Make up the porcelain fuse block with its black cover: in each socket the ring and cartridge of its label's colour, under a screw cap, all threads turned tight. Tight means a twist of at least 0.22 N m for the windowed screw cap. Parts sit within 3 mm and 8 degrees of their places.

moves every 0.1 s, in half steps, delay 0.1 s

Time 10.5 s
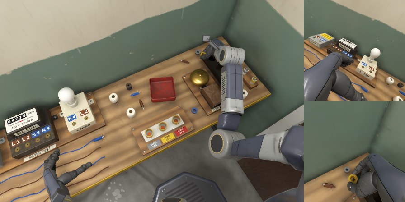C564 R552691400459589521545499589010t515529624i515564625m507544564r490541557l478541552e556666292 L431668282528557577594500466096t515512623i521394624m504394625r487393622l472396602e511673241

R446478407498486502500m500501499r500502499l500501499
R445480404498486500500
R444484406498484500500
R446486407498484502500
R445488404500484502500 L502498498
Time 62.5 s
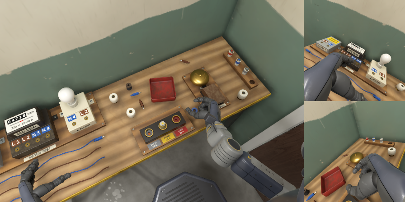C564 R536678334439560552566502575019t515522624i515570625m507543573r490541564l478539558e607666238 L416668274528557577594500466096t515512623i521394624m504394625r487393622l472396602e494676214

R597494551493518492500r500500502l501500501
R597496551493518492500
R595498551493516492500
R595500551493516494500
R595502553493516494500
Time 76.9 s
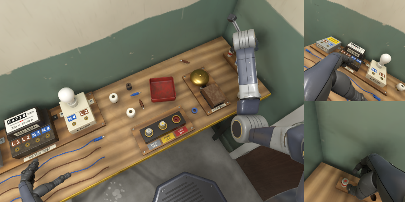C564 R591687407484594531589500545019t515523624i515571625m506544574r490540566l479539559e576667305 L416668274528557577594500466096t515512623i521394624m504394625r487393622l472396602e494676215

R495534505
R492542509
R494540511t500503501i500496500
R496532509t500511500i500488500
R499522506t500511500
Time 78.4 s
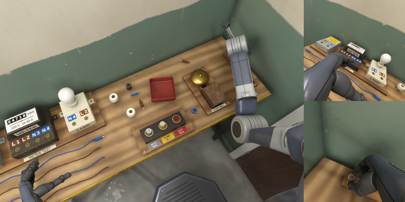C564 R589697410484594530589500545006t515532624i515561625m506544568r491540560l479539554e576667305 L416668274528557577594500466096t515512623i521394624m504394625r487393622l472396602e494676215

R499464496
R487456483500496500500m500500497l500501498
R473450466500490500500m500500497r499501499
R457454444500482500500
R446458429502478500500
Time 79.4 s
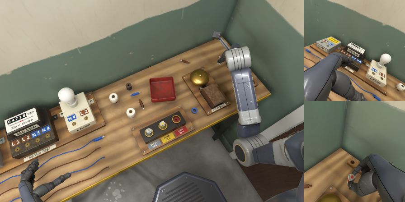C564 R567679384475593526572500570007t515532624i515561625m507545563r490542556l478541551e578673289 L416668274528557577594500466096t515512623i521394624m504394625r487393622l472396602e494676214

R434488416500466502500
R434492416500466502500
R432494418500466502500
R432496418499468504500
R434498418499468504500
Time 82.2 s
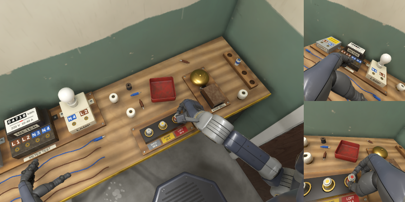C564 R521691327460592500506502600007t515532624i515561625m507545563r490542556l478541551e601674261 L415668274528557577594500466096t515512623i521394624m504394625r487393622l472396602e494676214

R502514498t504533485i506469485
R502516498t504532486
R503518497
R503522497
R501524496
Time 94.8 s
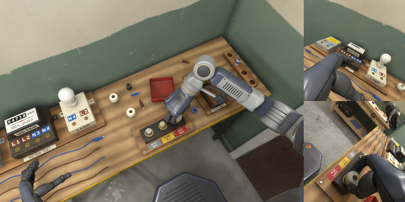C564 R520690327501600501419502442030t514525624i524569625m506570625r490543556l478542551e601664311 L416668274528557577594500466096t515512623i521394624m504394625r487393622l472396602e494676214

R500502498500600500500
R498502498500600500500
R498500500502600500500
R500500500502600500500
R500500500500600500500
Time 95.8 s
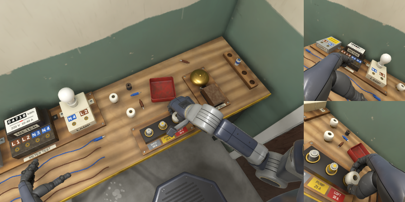C564 R519690326501600498460502592030t513525624i524569625m506570625r490543556l478542551e594676278 L415668274528557577594500466096t515512623i521394624m504394625r487393622l472396602e494676214

R500498500502556500500
R500498500500534500500
R500500500500526500500
R500500500500524500500t506521494
R500500498500522502500
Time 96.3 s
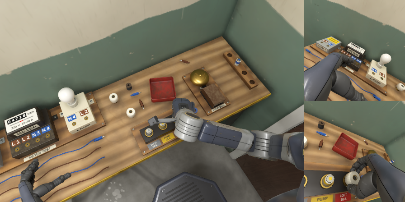C564 R519690327500600499507501600030t513525624i524569625m506570625r490543556l478542551e588673293 L416668274528557577594500466096t515512623i521394624m504394625r487393622l472396602e494676214

R500500500500522502500
R500498500500524500500
R496496499500524500500e469504483
R498500500500518500500t503512498i499494499m500495499e472512457
R500500498t501501500i500499500m500499500
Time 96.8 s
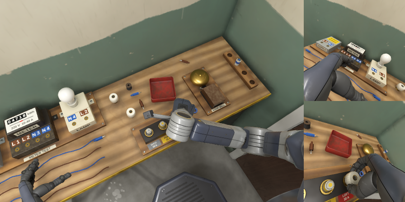C564 R519690327500600499528501596030t514525624i524568625m506570625r490543556l478542551e582672295 L416668274528557577594500466096t515512623i521394624m504394625r487393622l472396602e494676214

R500500498500496500500t500499500i500501500m500501500
R500500498500484500500t501497500i500503500m500502500
R502500498500460500500t501497500i500504500m500503500
R502498498500426500500i500503500
R504496499500404500500t500497500r500499501l500499501
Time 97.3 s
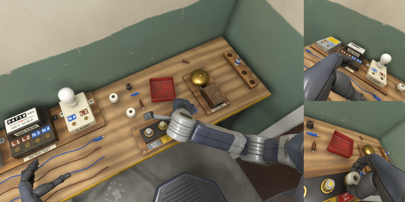C564 R519690327500600499516501599036t514522624i524572625m506573625r490543556l478542551e583674288 L415668274528557577594500466096t515512623i521394624m504394625r487393622l472396602e494676214

R505494497502398500500t500498500r500498503
R504496499502398502500i500501500r500497503l501497503
R504498501502398502500r500499505l501499505
R503498503502398500500t501500500l500499503
R502498500502396500500r500500503l500500502
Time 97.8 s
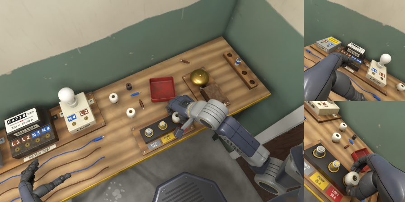C564 R519690326501600499430501572040t514519624i524574625m506575625r490540560l479539554e592676269 L416668274528557577594500466096t515512623i521394624m504394625r487393622l472396602e494676214

R502500500500394500500r500500502l500500502
R502500498500392500500r500500502
R504498499500392500500r500500502
R502498498500392500500r500500502l501500502
R502500498498392500500r500500502
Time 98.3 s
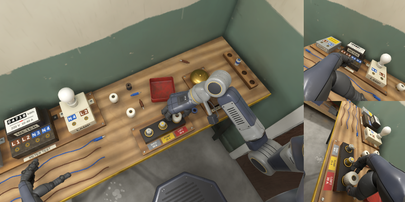C564 R519690327501600501402501482040t515519624i524574625m506575625r490540564l478539557e590675287 L415668274528557577594500466096t515512623i521394624m504394625r487393622l472396602e494676214

R501500496498394500500r500500502
R500498498500394500500l500500501e487446608
R498498498500392500500e493424619
R502500498498394500500e489406620
R502500498498394500500e475394607
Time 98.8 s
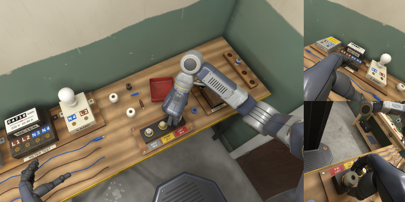C564 R519689327500600502464502407040t515519624i524574625m506575625r490540566l479539559e587661317 L415668274528557577594500466096t515512623i521394624m504394625r487393622l472396602e494676215

R502500498500394500500e456388591
R500498498500394500500e442384571
R500498498498396500500e432384551
R500498498498396500500e425386533
R502500498498406500500t500505500i499495500m500495500e431402516
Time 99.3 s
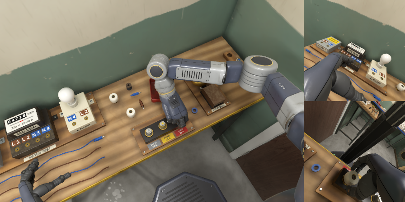C564 R519689327500600501558501419040t515519624i524574625m506575625r490540566l479539559e574631339 L415668274528557577594500466096t515512623i521394624m504394625r487393622l472396602e494676215

R504500499498444500500
R504500499500480500500i500499500
Rt500504500i500501500m500501500
Rt500501500i500498500m500499500
Rt501509498i499494499m500495498r500500498l500500499
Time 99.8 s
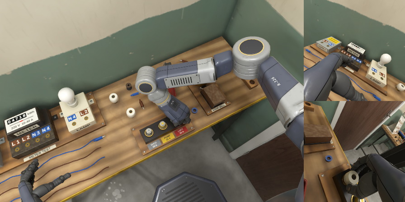C564 R519689327500600501588500453034t515523624i524573625m506571625r490540566l479539559e565618341 L415668274528557577594500466096t515512623i521394624m504394625r487393622l472396602e494676215

Rt502517496i499489498m500490497r500500497l501500497
Rt502521494i499488497m500488496
Rr500500497e503518497
Rt502521493i499488497m500488496r500500497l501500498e508538491
Rt502521494l501500498e511548488
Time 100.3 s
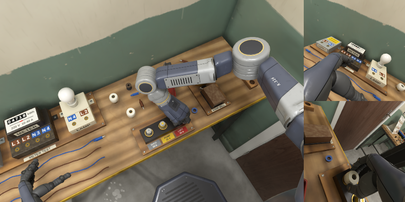C564 R519690327500600501588500452030t515525624i524571625m506570625r490540563l479539557e565620341 L415668274528557577594500466096t515512623i521394624m504394625r487393622l472396602e494676215

Rr500500497l500500498e507544487
Rl500500498
hold
Rt503521494r500501497l500501498
hold
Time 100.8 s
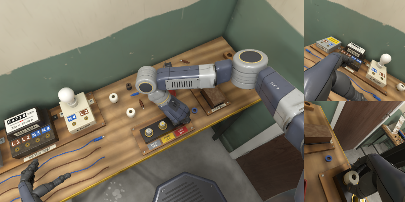C564 R519690327500600500588500452030t515525624i524571625m506570625r490540559l479539553e567628338 L415668274528557577594500466096t515512623i521394624m504394625r487393622l472396602e494676214

hold
R502498500500544500500e519490508
R502498500500592500500r500501499l500501499e547498512
R504500501500610502500
R504500499500610502500e584532499
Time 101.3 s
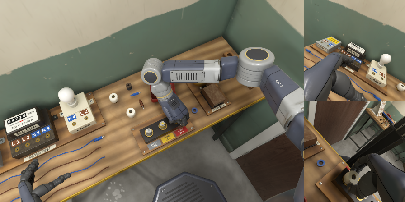C564 R519690327500600501560500420030t515525624i524571625m507570625r490541557l478541552e572627340 L415668274528557577594500466096t515512623i521394624m504394625r487393622l472396602e494676215

R504500499500610502500r499502499
R502500498500612502500e600540482
R502498498500612502500
R503500497500610502500
R503500497500610502500e597542449
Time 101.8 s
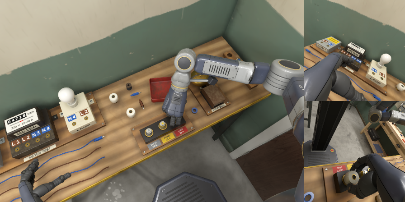C564 R519690327500600501462501408030t515525624i524570625m507570625r490543556l478541551e597638337 L415668274528557577594500466096t515512623i521394624m504394625r487393622l472396602e494676214

R503500497500610502500
R501500496500610500500t504522494m499489497
R501500496500610500500
R501500496500608502500
R499500494500606502500
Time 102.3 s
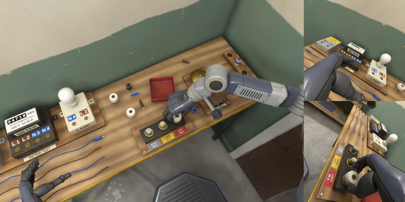C564 R520690327501600501401501485030t516525624i524570625m506569625r490543556l478541551e619649321 L416668274528557577594500466096t515512623i521394624m504394625r487393622l472396602e494676214

R499500496500604500500
R499498496500604500500
R497498497500608500500
R497498497500608500500e410558434
R497498497502598500500
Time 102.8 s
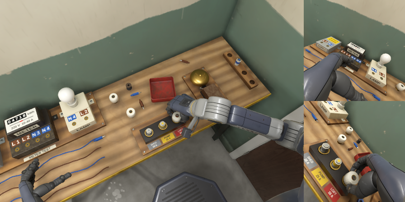C564 R520690327500600499433500574030t515524625i524569625m506568625r490543556l478541551e612667299 L416668274528558577594500466096t515512623i521394624m504394625r487393622l472396602e494676214

R498500498502582498500
R501500496500572498500
R498500498500556498500
R498500498502538498500t505525493i498491498m500491497
R500500498502526498500
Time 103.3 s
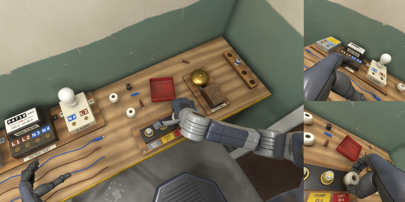C564 R519690327500600500494500600030t514524625i524569625m506568625r490543556l478541551e593673294 L416668274528558577594500466096t515512623i521394624m504394625r487393622l472396602e494676214

R500500498500522500500
R498500498500522498500
R498500498500522498500
R498498500500520498500
R498498500500520500500e477498503
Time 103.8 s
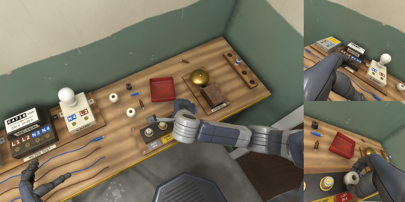C564 R519690327499600500516500599030t514524625i523570625m506569626r490543556l478541551e587672298 L416668274528557577594500466096t515512623i521394624m504394625r487393622l472396602e494676214

R496496499500522500500e468506477
R496498499500522500500t505520494i499491498m500492497e464514449
R500500498500512498500t503508498i500496499m500496498e475512456
Rt501499500i500501500m500501500
R500500500500490498500t500498500i500502500m500502500
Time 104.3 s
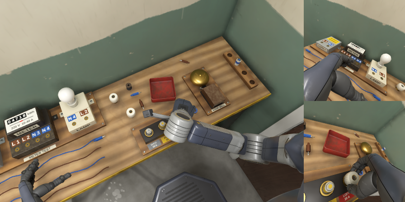C564 R519690327499600500531500595031t514524624i523570625m505570625r490543556l478541551e581673290 L415668274528557577594500466096t515512623i521394624m504394625r487393622l472396602e494676214

R500500498500476498500t500497500i500503500m500503500
R503500497500446498500t501497500i500504500m500504500
R503500497500414500500t501496500m500504500r500499504l500500502
R503500497500400500500t501498500l500499503
R503498497500400500500t501499500m501501500r500498507l501498506
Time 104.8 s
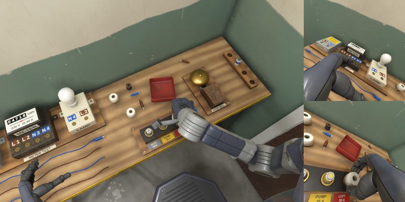C564 R519690327500600500483500599041t514519624i523574625m505575626r490542558l478541552e588676281 L415668274528557577594500466096t515512623i521394624m504394625r487393622l472396602e494676214

R502500498500402500500
R502500500502402500500r500501503l500500503
R502500500502400500500r500500502l500500502
R502500500500396500500r500500502
R502500498500394500500r500499503
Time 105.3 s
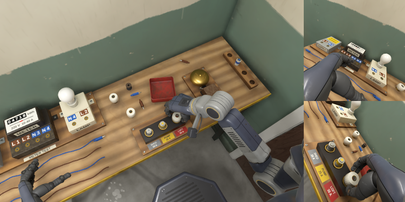C564 R519690327500600500416500554042t515518624i523575625m506575626r490542563l478540558e591676269 L415668274528557577594500466096t515512623i521394624m504394625r487393622l472396602e494676214

R502500498500392500500r500499501l501500501
R502500498500392500500r500499501
R502498498500392500500
R503498497500392500500
R502498498500392500500
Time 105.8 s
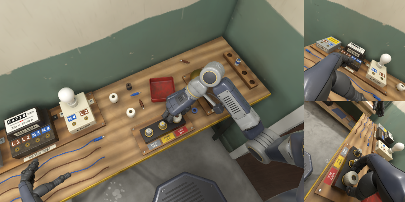C564 R519690327500600501414500450042t515518624i523575625m506575626r490540566l479539559e589673293 L415668274528557577594500466096t515512623i521394624m504394625r487393622l472396602e494676214

R500498498500394500500e483444609
R498498498500394500500e489426618
R502500498500394498500e487408618
R502500498500394498500e473396607
R502500498498394500500e457390589
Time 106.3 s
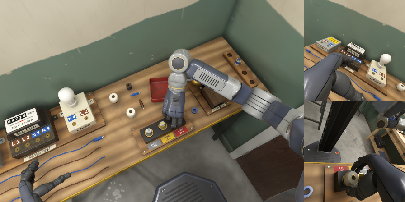C564 R519690327500600501496501400042t515518624i523575625m506575626r490540566l479539559e585656322 L415668274528557577594500466096t515512623i521394624m504394625r487393622l472396602e494676215

R500500498498394500500e442386571
R500500498500394500500t500501500e434386551
R503498497500394500500e429388534
R503498497498414500500t500505500i500495500m500494500e439408518
R502500498498454500500t500505500e464446507
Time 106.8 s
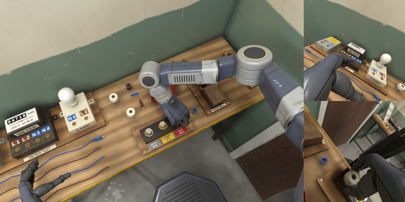C564 R519690327500600501581501442041t515519624i523575625m506575626r490540566l479539559e570626340 L415668274528557577594500466096t515512623i521394624m504394625r487393622l472396602e494676215

R504500501500486500500t500505500i500495500m500494500
R504500501t500505500i500501500m500500499
R502500500500500500500t500502500i500498500m500497499
R502500500t501511498i500494499m500493498r500500498l500500499
Rt502519495i499488498m500488497r500500497l500500497
